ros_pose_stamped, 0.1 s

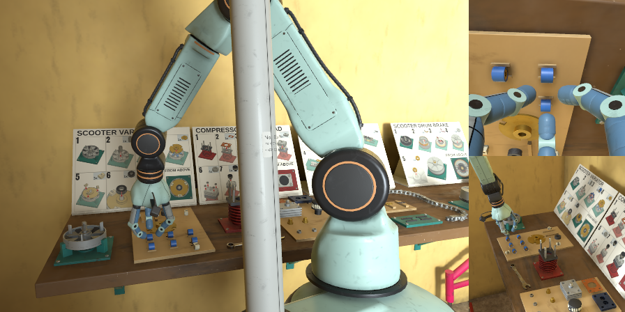R 351 273 60, 25 -2 -97, 56 82 12, 26, tips 0 -21 147, 18 11 147, -18 11 147. Base. Camera -444 421 411, 88 -42 -20, -43 -90 1
pose: {position: {x: 0.3508, y: 0.2732, z: 0.0605}, orientation: {x: 0.297, y: 0.947, z: 0.027, w: 0.121}}
gripper: {position: 0.0260}
thumb: {thumb_x: 0.0000, thumb_y: -0.0209, thumb_z: 0.1469}
index: {index_x: 0.0179, index_y: 0.0107, index_z: 0.1466}
middle: {middle_x: -0.0184, middle_y: 0.0107, middle_z: 0.1466}
base: {forward: 0.0000, left: 0.0000, turn_left: 0.000}

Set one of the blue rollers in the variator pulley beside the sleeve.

pose: {position: {x: 0.3521, y: 0.2733, z: 0.0465}, orientation: {x: 0.309, y: 0.943, z: 0.025, w: 0.122}}
gripper: {position: 0.0267}
thumb: {thumb_x: 0.0000, thumb_y: -0.0215, thumb_z: 0.1469}
index: {index_x: 0.0188, index_y: 0.0106, index_z: 0.1465}
middle: {middle_x: -0.0191, middle_y: 0.0110, middle_z: 0.1464}
